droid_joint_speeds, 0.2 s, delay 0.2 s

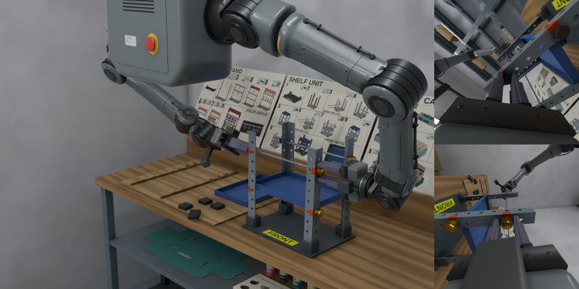R joints 35 69 -91 91 -1 69 -64, 313 -237 247, -2 100 0, -11 0 99, 31. L joints 26 54 -82 102 -5 41 64, 305 46 247, 2 -100 0, 83 2 -56, 19. Torso joints 679. Base. Camera -824 -1171 754, 61 74 -28, 77 -64 -1

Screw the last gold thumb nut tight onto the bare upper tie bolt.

[-0.01, 0.00, 0.00, -0.01, 0.01, 0.01, -0.04, 0.78, -0.01, 0.00, 0.01, 0.00, 0.00, 0.00, 0.05, 1.00, 0.000, 0.000, 0.000, 0.00]
